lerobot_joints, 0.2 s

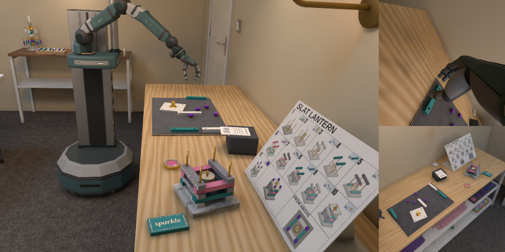R joints -68 48 79 10 -31, 328 662 113, 35 4 -94, -4 100 2, 41, tips 15 18 125, 21 75 127, 4 74 127. Torso joints 615. Base. Camera 2080 432 545, -91 12 -39, 11 99 5
{"j1.pos": -68.3, "j2.pos": 48.3, "j3.pos": 79.1, "j4.pos": 9.9, "j5.pos": -30.9, "grip.pos": 42, "thumb_x.pos": 14.9, "thumb_y.pos": 18.3, "thumb_z.pos": 125.2, "index_x.pos": 21.0, "index_y.pos": 74.6, "index_z.pos": 126.8, "middle_x.pos": 4.0, "middle_y.pos": 73.6, "middle_z.pos": 126.6, "t1.pos": 615.1, "forward.pos": 0.0, "left.pos": 0.0, "turn_left.pos": 0.0}

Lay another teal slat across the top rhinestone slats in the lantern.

{"j1.pos": -65.9, "j2.pos": 52.9, "j3.pos": 72.4, "j4.pos": 11.9, "j5.pos": -30.5, "grip.pos": 100, "thumb_x.pos": 14.9, "thumb_y.pos": -15.7, "thumb_z.pos": 121.2, "index_x.pos": 21.0, "index_y.pos": 112.5, "index_z.pos": 119.8, "middle_x.pos": 4.1, "middle_y.pos": 110.6, "middle_z.pos": 122.6, "t1.pos": 615.0, "forward.pos": 0.0, "left.pos": 0.0, "turn_left.pos": 0.0}
